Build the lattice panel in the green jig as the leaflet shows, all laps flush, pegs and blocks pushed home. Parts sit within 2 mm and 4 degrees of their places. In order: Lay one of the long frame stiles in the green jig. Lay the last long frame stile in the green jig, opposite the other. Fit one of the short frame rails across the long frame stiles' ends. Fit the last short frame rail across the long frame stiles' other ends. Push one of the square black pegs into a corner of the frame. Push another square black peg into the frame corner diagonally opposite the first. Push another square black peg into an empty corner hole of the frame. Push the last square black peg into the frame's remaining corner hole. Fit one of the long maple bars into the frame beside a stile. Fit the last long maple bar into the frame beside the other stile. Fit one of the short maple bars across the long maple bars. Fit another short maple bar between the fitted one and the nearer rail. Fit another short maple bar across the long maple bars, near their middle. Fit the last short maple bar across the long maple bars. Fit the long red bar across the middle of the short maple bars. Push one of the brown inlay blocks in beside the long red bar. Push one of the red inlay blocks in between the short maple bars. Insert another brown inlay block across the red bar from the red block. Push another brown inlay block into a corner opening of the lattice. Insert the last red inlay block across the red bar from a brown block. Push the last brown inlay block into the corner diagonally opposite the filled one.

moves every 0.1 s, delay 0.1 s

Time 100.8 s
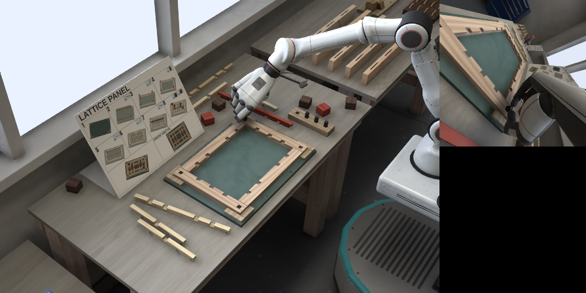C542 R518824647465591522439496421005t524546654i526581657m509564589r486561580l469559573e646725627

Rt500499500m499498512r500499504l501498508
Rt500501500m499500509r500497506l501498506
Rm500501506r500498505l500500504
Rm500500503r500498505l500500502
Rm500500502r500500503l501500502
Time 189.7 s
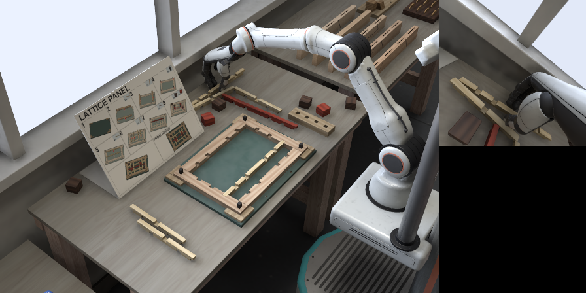C542 R495828701500600500425500566023t522545677i533589678m509589678r486557594l470556585e597736615

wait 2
Rt499498500
Rt500502500i500496500m500497500
Rt500505500i500494500m500495500
Ri500494500m500495500
Rt500505500i500494500m500495500
Rt500504500i500494500m500495500
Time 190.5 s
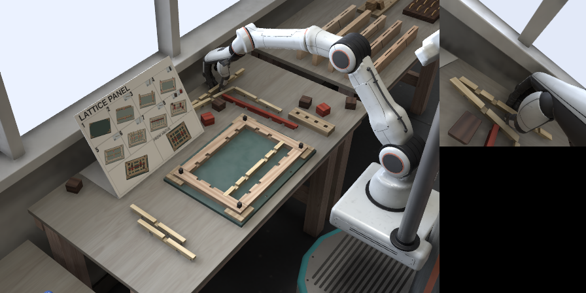C542 R495829701500600500425500566015t522548677i533584678m509585678r486557594l470556585e597736615

Rt500499500i500499500m500495500
Rt500502499i500497499m500499499
R501499499t500508497i499495498m500498498r500500498l500500498
Rt501515496i499493498m500496498r500500496l501500496
Rt501517495i498492497m500494497r500500496
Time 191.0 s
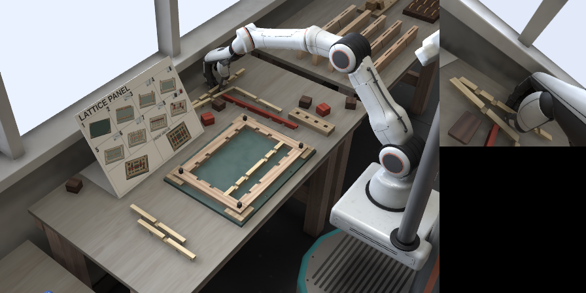C542 R495829701500600500425500566011t522549677i534581679m509581678r486557594l470556584e597736615

Rr500500496l501501496
Ri498491497m499493497r500500496l501501496
Rr500501496
Rr500501496l500501497
Rr500501496l500501497
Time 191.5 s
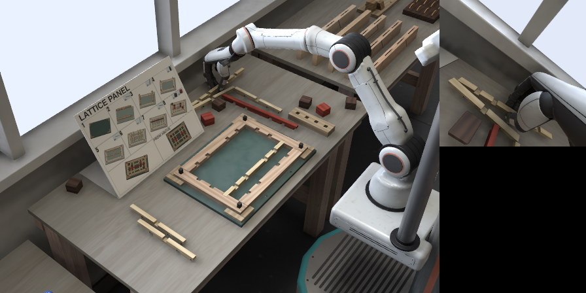C542 R495828701500600500425500566009t521551676i533580678m509581678r486557587l470557578e597736615

R500498500
R500493500t502515496r500501496l500501497
R501486499
R503475497
R506467493r499502499l500501499
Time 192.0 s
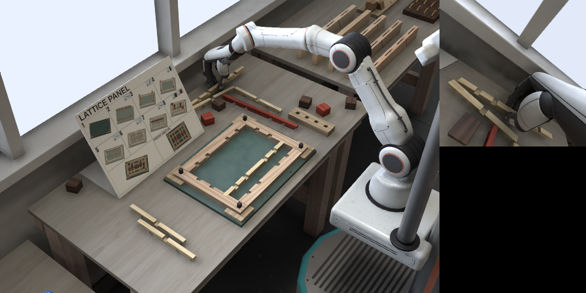C542 R495826701500600500425500566009t521551677i533580679m508581678r486558581l469559573e597736615

R515466482
R524473470
R530484461r500502499
R533492458
R535497456
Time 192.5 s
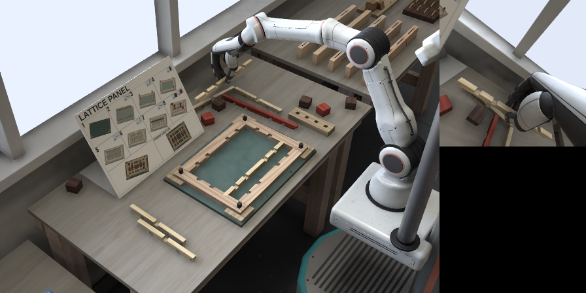C542 R504812689499600501425498566009t521551677i533580679m508581678r486560580l469560573e609724603

R535499456
R533501454
R529500452
R522500449
R516500446
